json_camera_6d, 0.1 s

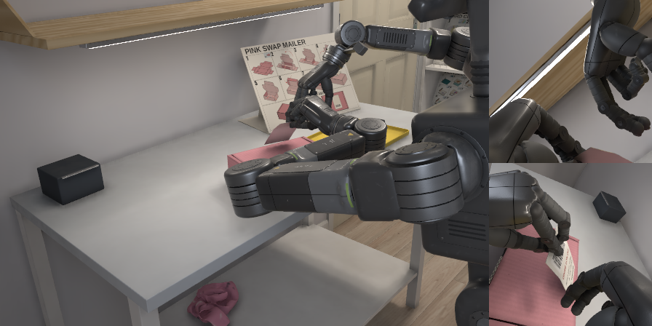R 187 -128 1283, 7 95 31, -97 13 -20, 34, tips 15 22 125, 24 72 125, 6 71 125, -10 40 66, -21 39 60. L 121 -103 1208, -62 26 73, 37 93 -2, 0, tips 14 -41 124, 24 -49 125, 7 -53 124, -10 -43 56, -22 -42 51. Base. Camera 549, -5 -92 -39
{"right": {"position": [0.187, -0.128, 1.283], "rotation": [0.229, 0.287, -0.930, -0.971, 0.133, -0.198], "gripper": 0.034, "thumb": [0.015, 0.022, 0.125], "index": [0.024, 0.072, 0.125], "middle": [0.006, 0.071, 0.125], "ring": [-0.010, 0.040, 0.066], "little": [-0.021, 0.039, 0.060]}, "left": {"position": [0.121, -0.103, 1.208], "rotation": [0.688, -0.259, 0.678, 0.370, 0.929, -0.020], "gripper": 0.000, "thumb": [0.014, -0.041, 0.124], "index": [0.024, -0.049, 0.125], "middle": [0.007, -0.053, 0.124], "ring": [-0.010, -0.043, 0.056], "little": [-0.022, -0.042, 0.051]}, "base": [0.000, 0.000, 0.000]}

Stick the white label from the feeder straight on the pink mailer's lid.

{"right": {"position": [0.187, -0.128, 1.282], "rotation": [0.229, 0.288, -0.930, -0.971, 0.134, -0.198], "gripper": 0.035, "thumb": [0.015, 0.022, 0.125], "index": [0.024, 0.072, 0.125], "middle": [0.006, 0.072, 0.125], "ring": [-0.010, 0.039, 0.066], "little": [-0.022, 0.039, 0.060]}, "left": {"position": [0.121, -0.095, 1.210], "rotation": [0.687, -0.259, 0.679, 0.369, 0.929, -0.019], "gripper": 0.000, "thumb": [0.017, -0.054, 0.119], "index": [0.022, -0.045, 0.124], "middle": [0.006, -0.045, 0.120], "ring": [-0.010, -0.043, 0.055], "little": [-0.022, -0.042, 0.051]}, "base": [0.000, 0.000, 0.000]}
